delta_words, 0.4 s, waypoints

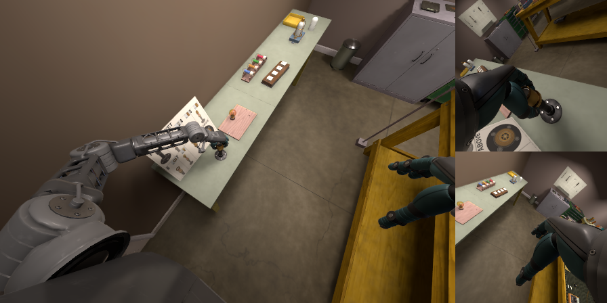R 300 280 49, 0 100 0, 57 0 82, 96, tips 15 -12 123, 21 106 124, 4 106 125, -13 107 122. L -45 764 391, 0 100 1, -92 0 -39, 38, tips 14 -21 124, 24 -74 125, 5 -74 125, -10 -40 60. Base. Camera 1747, 0 90 43, 100 0 0

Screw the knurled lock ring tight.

R right 0 tipaway 0 L up 1 away 1 cw 35 tipright 1 close 15t503481495i499512497m501511497r500499497 B500500500
